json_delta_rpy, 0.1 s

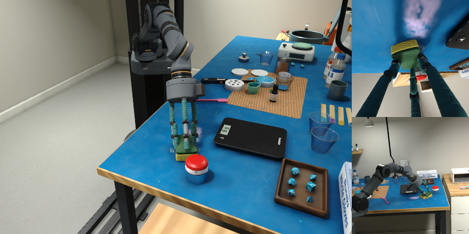R 833 106 33, 59 1 -81, -40 87 -29, 48. Base. Camera 1493 25 543, -85 7 -53, 8 100 0

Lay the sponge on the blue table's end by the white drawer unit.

{"arm": {"position": {"x": 4.6, "y": 13.9, "z": -0.2}, "grip": 0.36}}
